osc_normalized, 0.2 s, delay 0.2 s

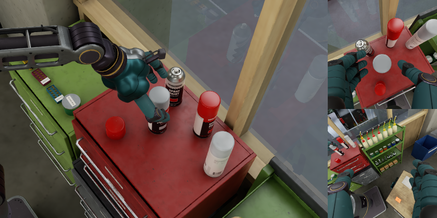R 626 -93 370, 23 76 -60, 87 -44 -23, 202, tips 0 -119 232, 37 116 235, 0 116 235, -37 116 235. L 178 744 192, 20 48 -86, 91 -42 -3, 109, tips 0 70 232, 37 -68 235, 0 -68 234, -37 -68 235. Camera 684 290 1225, -38 36 -85, 64 77 4

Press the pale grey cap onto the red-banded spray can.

[0.002, 0.002, -0.001, 0.000, 0.000, 0.000, -1.00, 0.000, 0.000, 0.000, 0.000, 0.000, 0.000, 0.000, 0.000, 0.000, 0.000, 0.000, 0.000, -0.072, -0.123, 0.066, -0.003, -0.012, -0.052, -0.19, 0.000, 0.000, 0.000, 0.000, 0.000, 0.000, 0.000, 0.000, 0.000, 0.000, 0.000, 0.000]
